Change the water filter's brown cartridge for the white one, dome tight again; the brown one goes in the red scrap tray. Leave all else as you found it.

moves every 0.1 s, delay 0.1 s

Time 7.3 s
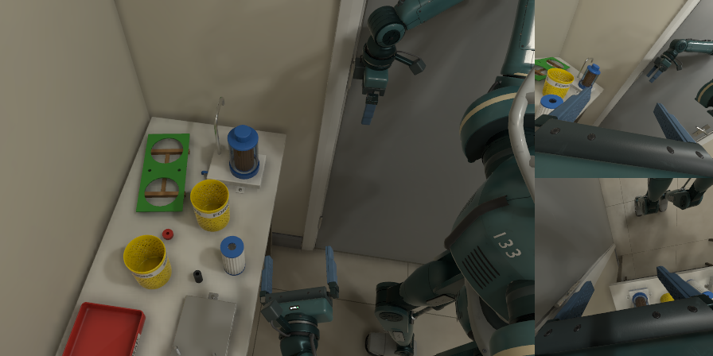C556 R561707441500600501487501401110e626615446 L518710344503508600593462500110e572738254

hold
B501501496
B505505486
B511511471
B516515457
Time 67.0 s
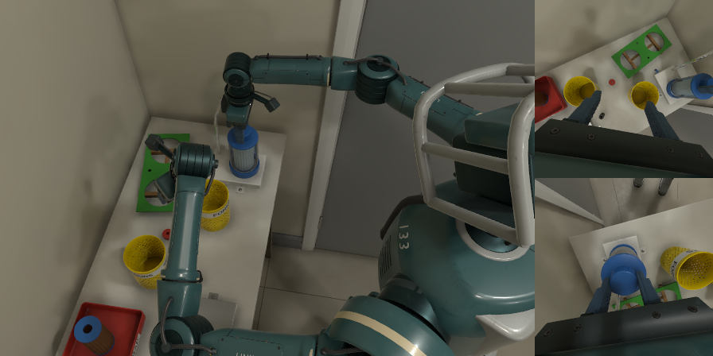C556 R488741444502600499462499408042e561680431 L455719386472591532576500565077e469696299

R500500500501555499500
R500500500501555499500e499497500
R500500500501556498500
R500500500501555498500
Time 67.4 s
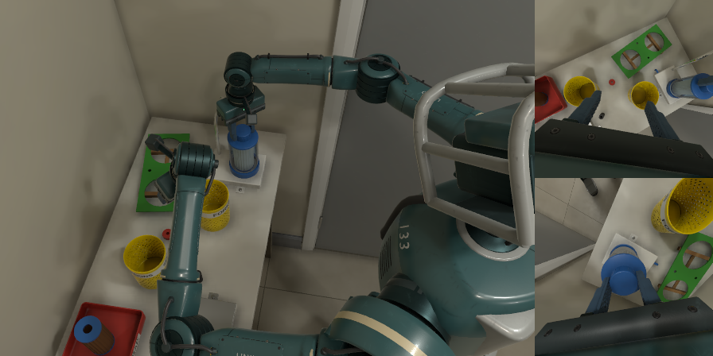C556 R488741444501600499406500467042e561679431 L455719386472591532576500565077e469697299

R500500500501555498500
R500500500501555498500
R500500500500555498500e498497498
R500500500500555498500
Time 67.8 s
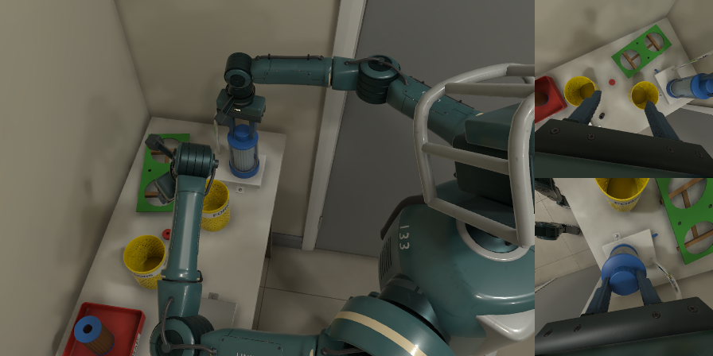C556 R488741444501600499412501547042e561679432 L455719386472591532576500565077e469697299

R499500500500555498500
R499500500500555498500
R499500500500552499500
R499500500499533500500
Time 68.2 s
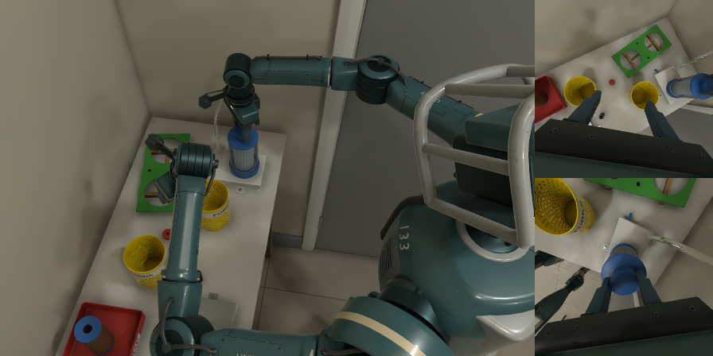C556 R488741444502600500473501596042e561680431 L455719386472591532576500565077e469697299

R499500500499512500500
hold
hold
R499500500499498500512
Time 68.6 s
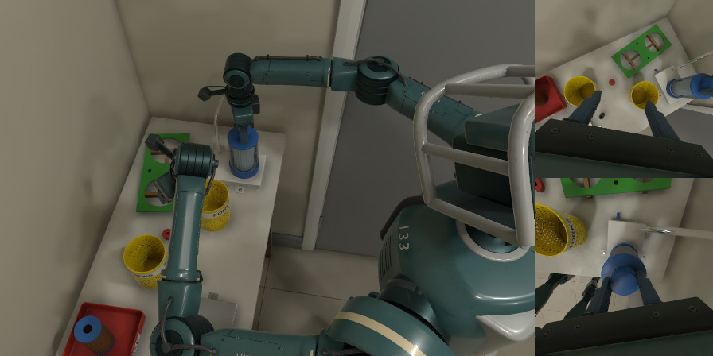C556 R488741444502600500483501599042e561680431 L455719386472591532576500565077e469697299

R499500500499493500500
R500500500499474500500e500495500
R501500500499455500500
R500500500499448501500
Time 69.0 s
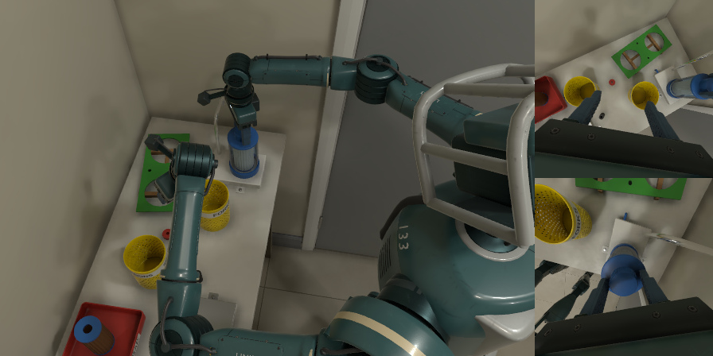C556 R488741444502600499441502580054e561679431 L455719386472591532576500565077e469697299

R500500499499446501500
R500500500500445500500
R500500500500445500500
R500500500499446500500e501497499
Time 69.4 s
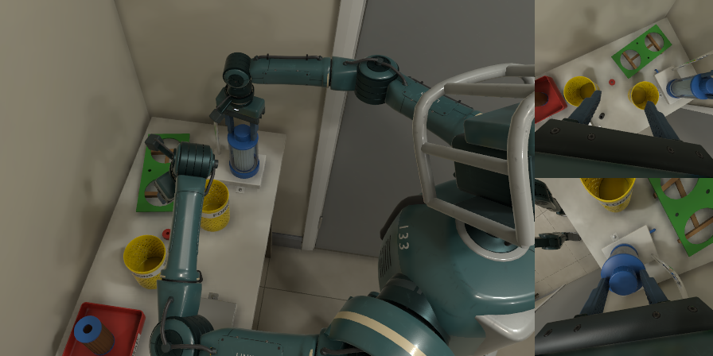C556 R488741444502600499402502521054e561680431 L455719386472591532576500565077e469697299

R500500500499446501500
R500500500500446501500
R500501500500445500500
R500500500499446500500
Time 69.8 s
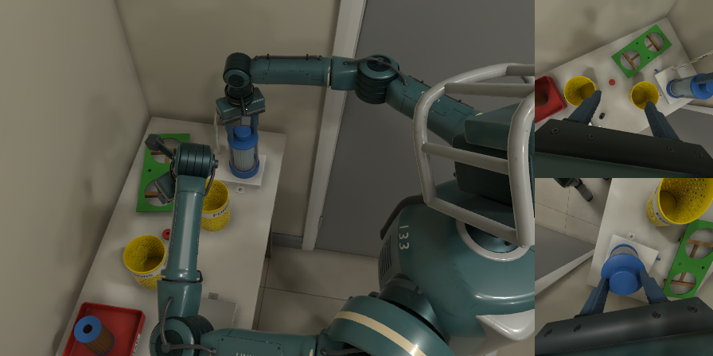C556 R488741444502600499418501442054e561680431 L455719386472591532576500565077e469696299

R500500500499446500500e499497499
R500500500500445501500
R500500500500446501500
R500500500499446500500
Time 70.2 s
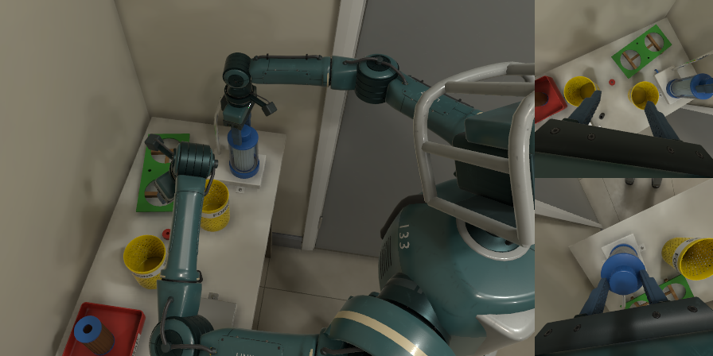C556 R488741444502600499486500401054e561679431 L455719386472591532576500565077e469696299

R500500500499446500500
R500500500500446501500e501497502
R500500501500446501500
R500499500500446500500
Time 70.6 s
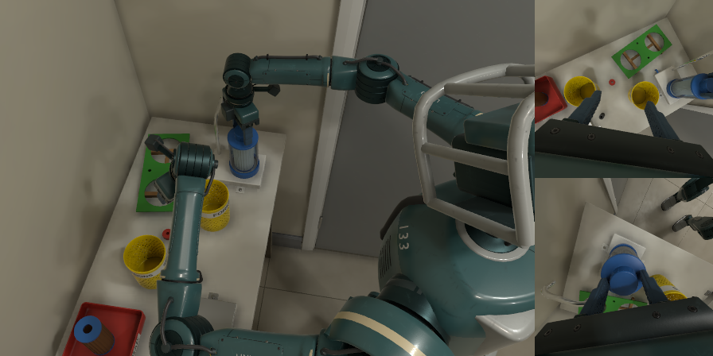C556 R488741444502600499563498422054e561679431 L455719386472591532576500565077e469697299

R500500500500446500500
R500500500499446500500
R500500500499449500460e499497499
R500500500500466501460
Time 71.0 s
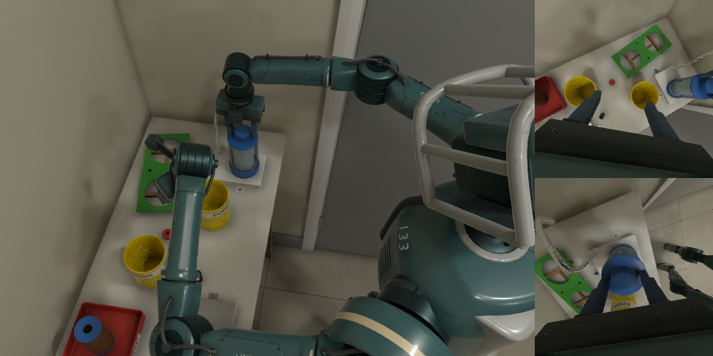C556 R488741444502600499600498498046e560679431 L455719386472591532576500565077e469697299

R500500500500490501460
R500500500500519500460
R500500500500543499490
R500501500500553499490
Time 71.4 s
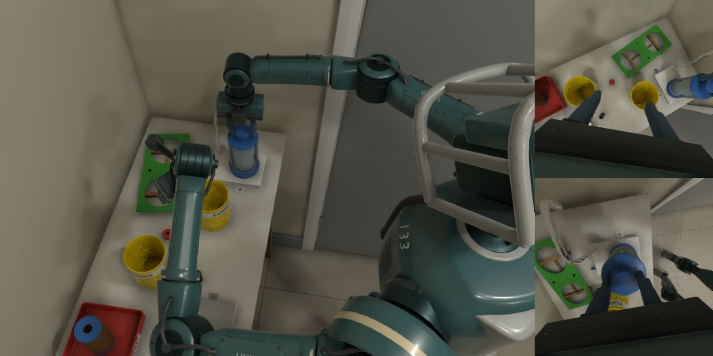C556 R488741444502600499596498471042e561679431 L455719386472591532576500565077e469696299

R500501500501556499490e498500499
R500501500501555499500
R500501500500555499500
R500501500500555499500e499497499
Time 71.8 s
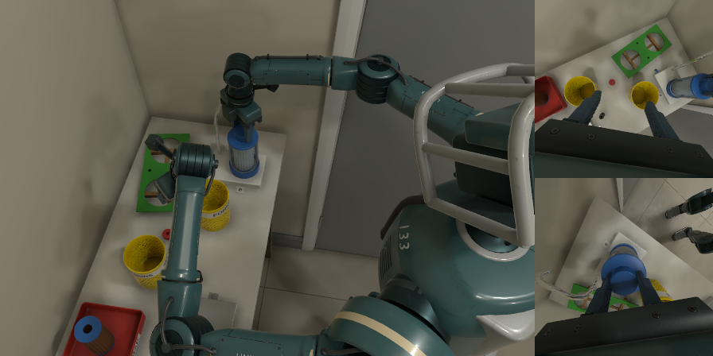C556 R488741444502600499543499410042e561680431 L455719386472591532576500565077e469696299

R500500500500555499500
R500501500500555499500
R500501500500555499500
R500501500500555499500
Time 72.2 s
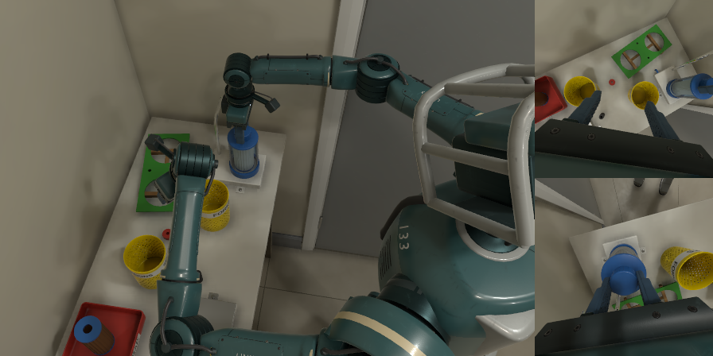C556 R488741444502600499452500412042e561679431 L455719386472591532576500565077e469697299

R500501500500555499500
R500500500501555499500e498499499
R500500500501555499500
R500501500501555499500
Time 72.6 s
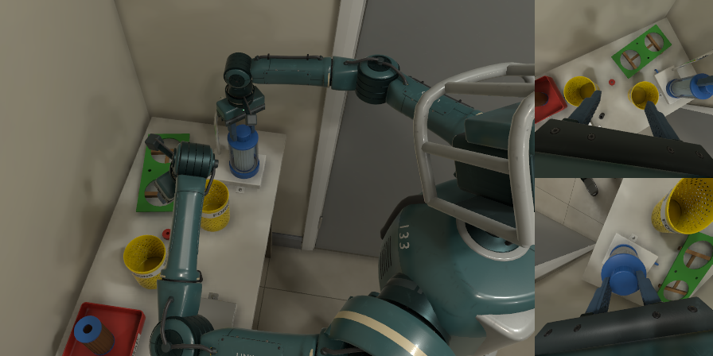C556 R488741444501600499406501466042e561680431 L455719386472591532576500565077e469696299

R500501500501555498500e497498498
R500501500501555498500
R500500500500555498500
R500500500500555498500
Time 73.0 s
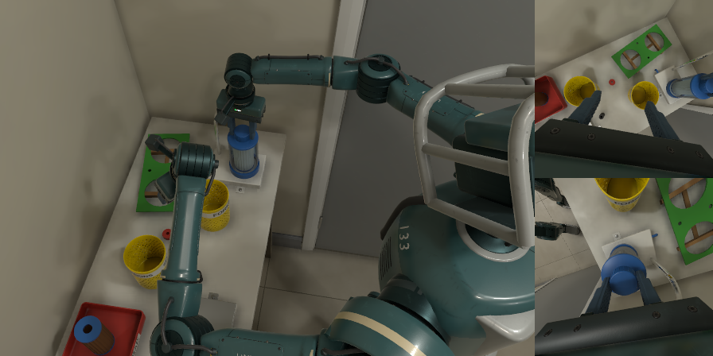C556 R488741444501600499412501547042e561680432 L455719386472591532576500565077e469697299

R500500500500555498500e496500497
R499500500500556498500
R499500500500552499500
R499500500499532499500
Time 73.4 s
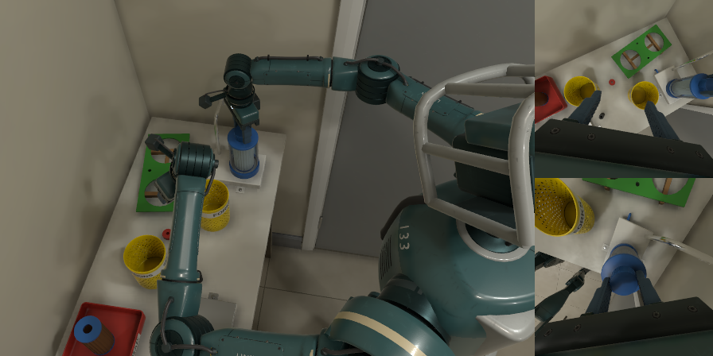C556 R488741444502600500474500597042e561680431 L455719386472591532576500565077e469696299

hold
hold
R499500500499500500500
Re498496499
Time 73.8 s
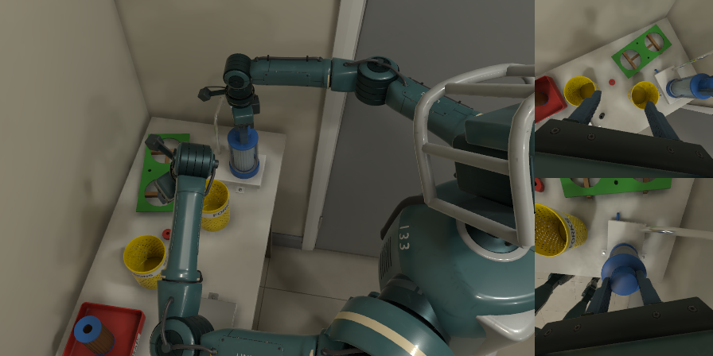C556 R488741444502600500483500599042e561680431 L455719386472591532576500565077e469697299

hold
hold
R499500500499498500512
R499500500499492500500
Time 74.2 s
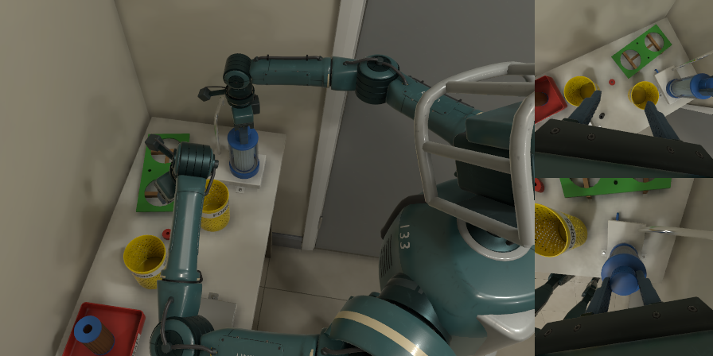C556 R488741444502600500483500599047e561679431 L455719386472591532576500565077e469696299

R500500500499474500500
R501500499499456500500
R500500500499448500500
R500500500499446501500
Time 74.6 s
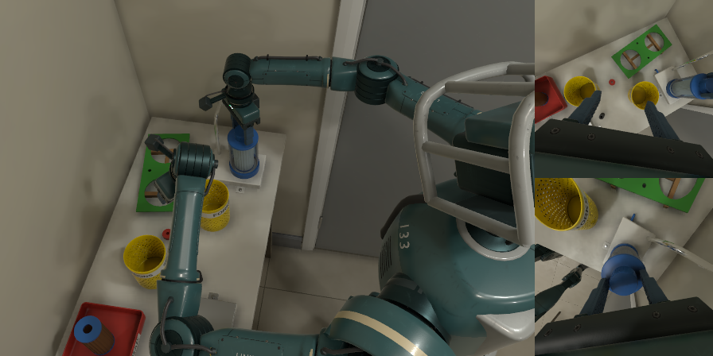C556 R488741444502600499433502574054e560680431 L455719386472591532576500565077e469696299

R500500500500446501500e500497502
R500500501500446501500
R500499500499446500500
R500500500499446500500
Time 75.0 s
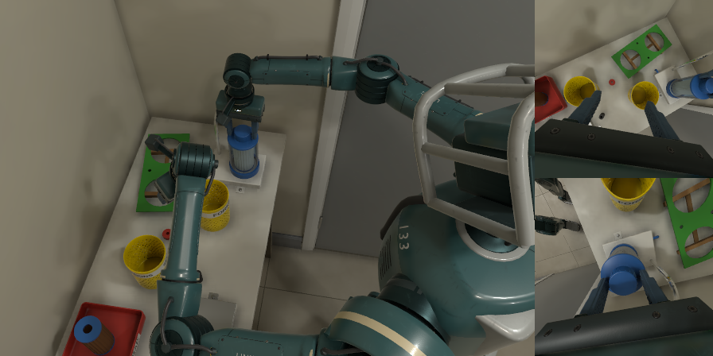C556 R488741444502600499400502502054e561680431 L455719386472591532576500565077e469697299

R500501500500446500500
R500501500500446501500e500496501
R500500499499446501500
R500499500499446500500
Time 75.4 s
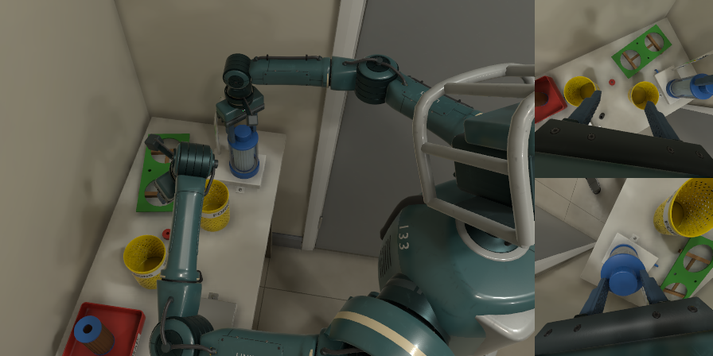C556 R488742444502600499431500428054e561679431 L455719386472591532576500565077e469697299

R500500500500446500500
R500500500500446501500
R500500500500447501500
R500500500500446500500e498499499
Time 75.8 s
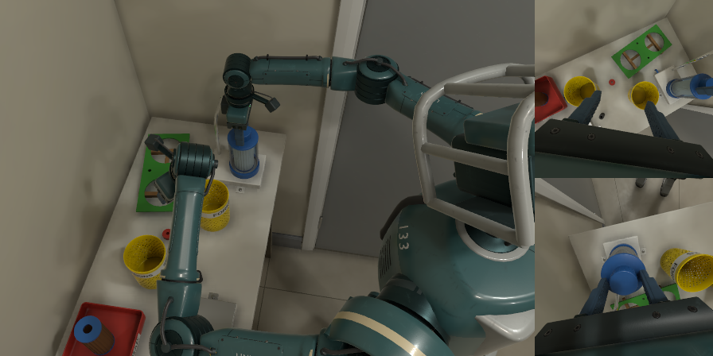C556 R488741444502600499505499400054e561680431 L455719386472591532576500565077e469697299

R500500500499446500500
R500500500499446500500
R500501500500446500500e501498500
R500500500500446501500
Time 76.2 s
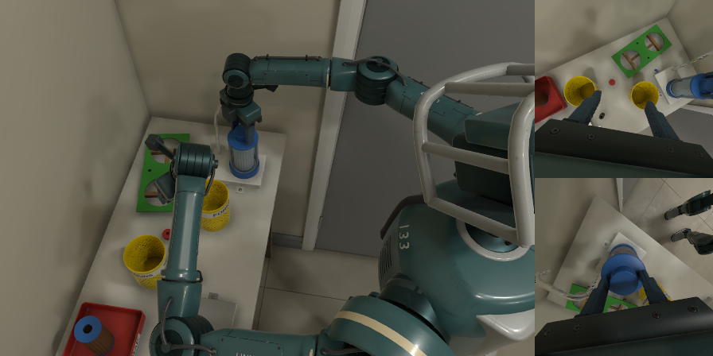C556 R488742444502600499576498435054e560679431 L455719386472591532576500565077e469697299

R500499501499446501500
R500499501499449500460
R500500500500467500460
R500501499500489500460
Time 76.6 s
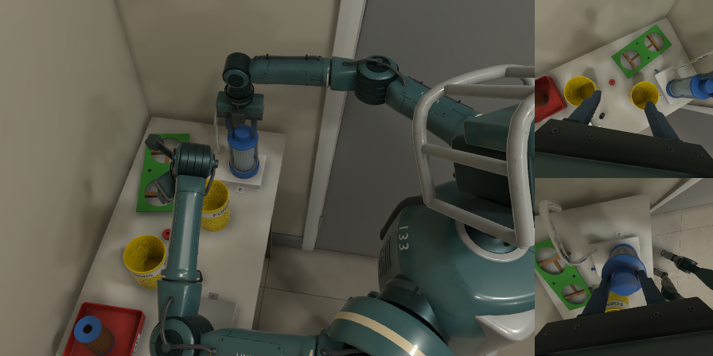C556 R488741444502600499600498499043e560680431 L455719386472591532576500565077e469697300

R500501500500519500460e499497500
R500501500501543500490
R500501500501554500490
R499501500500555500490
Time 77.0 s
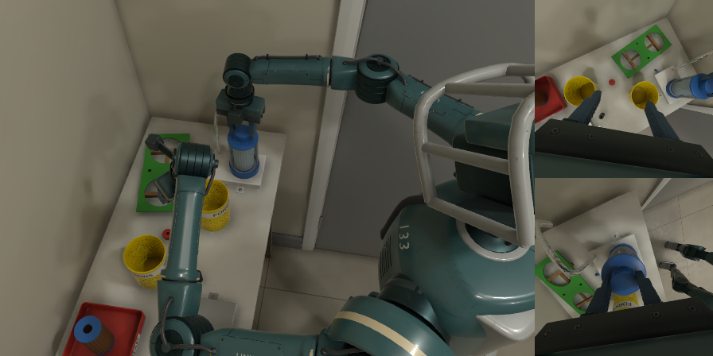C556 R488741444502600499580498441043e561679431 L455719386472591532576500565077e469697299

R499501500500555500500e500499500
R499501500501555499500
R499501500501555499500
R499501500501556499500
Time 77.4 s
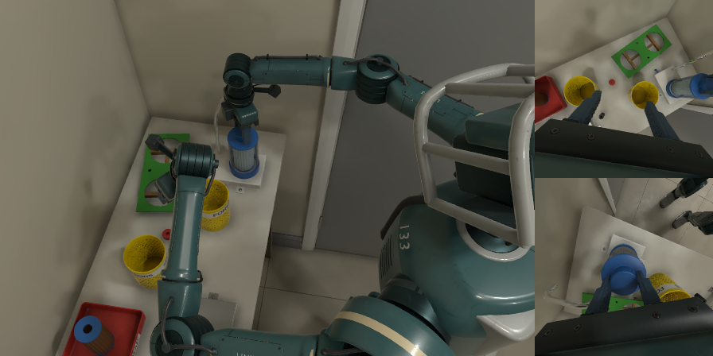C556 R488741444502600499520499402043e560679431 L455719386472591532576500565077e469696299

R499501500501555500500
R499501500501554500500e501498501
R499501500501555499500
R499501500501555499500
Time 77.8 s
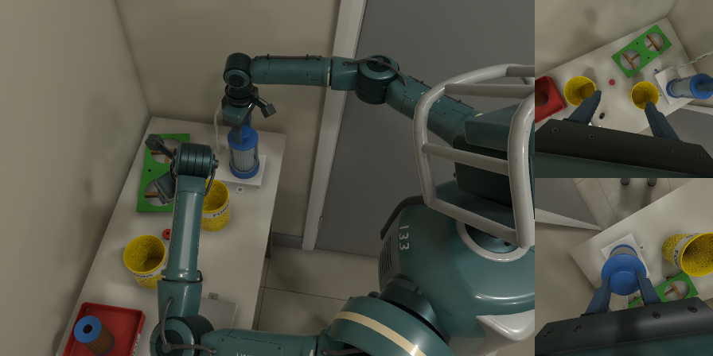C556 R488742444502600498442500419043e561680431 L455719386472591532576500565077e469697300

R499501500501555499500
R499501501502555499500e500498499
R499501501501556498500
R500501501501555498500
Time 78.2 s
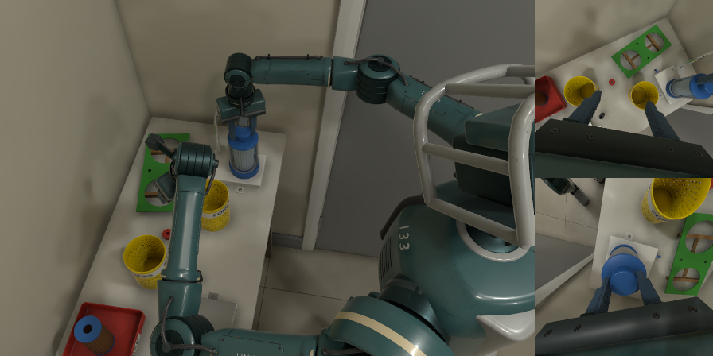C556 R488742444501600498400501500043e561680431 L455719386472591532576500565077e469696299

R500501501501554498500
R500500500501555498500e497499498
R500500500501555498500
R500500500500555498500
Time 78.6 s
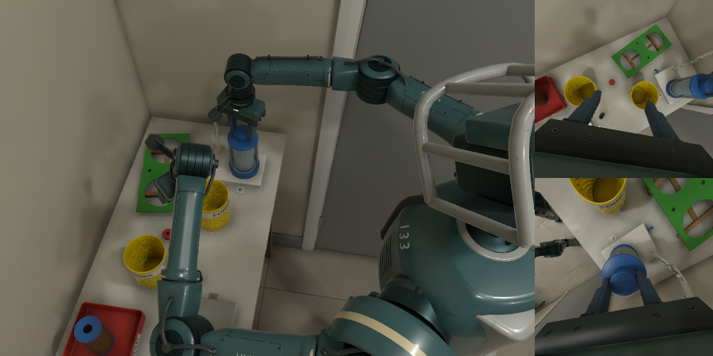C556 R488742444501600500425501566043e561680431 L455719386472591532576500565077e469696299

R500500500500554499500e498500499
R500500500500549499500
R500500500500531499500
R500500500499513499500
